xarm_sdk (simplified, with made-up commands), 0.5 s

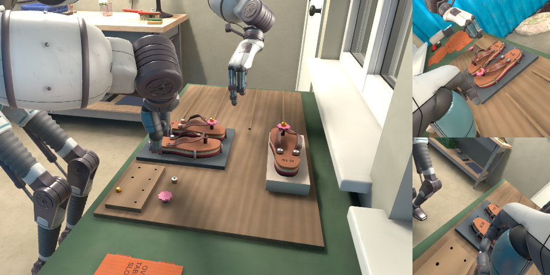R 617 -291 86, -1 -1 -100, -25 97 -1, 0, tips 24 45 133, 27 70 135, 8 55 84. L 752 67 101, 1 -1 -100, 13 99 -1, 47, tips 21 -12 154, 21 -104 155, 9 -54 93. Base. Camera 879 -910 464, -21 86 -47, 97 23 0
right.set_servo_cartesian([617.3, -291.0, 86.1, -179.5, -0.5, -165.8])
right.set_gripper_position(0)
right.move_thumb(23.9, 44.7, 133.3)
right.move_index(27.2, 69.7, 135.2)
right.move_middle(8.5, 54.8, 83.8)
left.set_servo_cartesian([752.2, 66.7, 100.6, -179.6, 0.4, 172.7])
left.set_gripper_position(337)
left.move_thumb(21.4, -11.7, 153.7)
left.move_index(21.2, -104.0, 154.6)
left.move_middle(8.9, -54.4, 92.8)
base.move(0.0, 0.0, 0.0)

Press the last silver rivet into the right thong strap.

right.set_servo_cartesian([619.4, -204.0, 77.0, -179.9, -0.4, -154.9])
right.move_thumb(24.1, 47.4, 132.1)
right.move_index(27.2, 67.5, 134.1)
right.move_middle(8.5, 54.8, 83.6)
left.set_servo_cartesian([751.9, 66.7, 101.2, -179.6, 0.5, 172.7])
left.set_gripper_position(340)
left.move_thumb(21.4, -11.4, 153.6)
left.move_index(21.9, -104.1, 154.6)
left.move_middle(8.9, -54.4, 92.9)
base.move(-0.1, 0.0, 0.0)
